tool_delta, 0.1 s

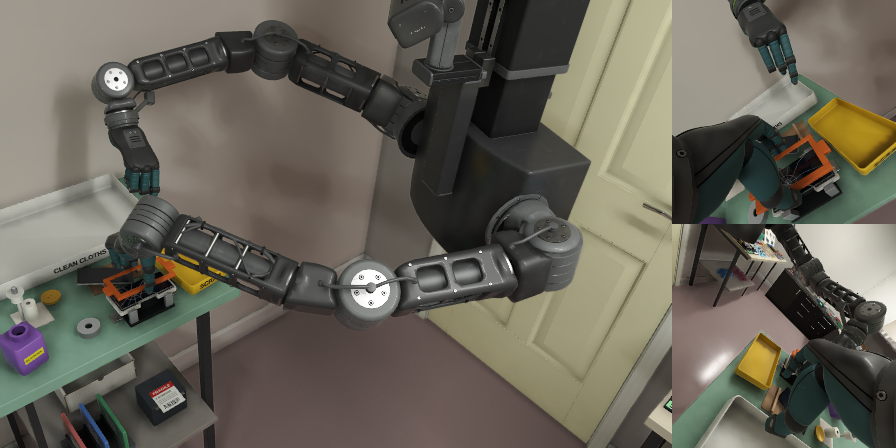R -325 778 1039, -13 99 -11, 67 0 -74, 41, tips 15 8 124, 16 85 126, 6 44 74, -10 40 66. L -289 830 855, 0 100 0, 67 0 -74, 54, tips 15 -11 124, 24 -80 126, 6 -80 125, -10 -41 57. Base. Camera 907, 6 62 78, 100 -9 0

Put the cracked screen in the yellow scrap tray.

R500500500500500500499t500500499i500500500m500500499r500500500 L500500500500500500485t502476496i499512498m500512497r500499500
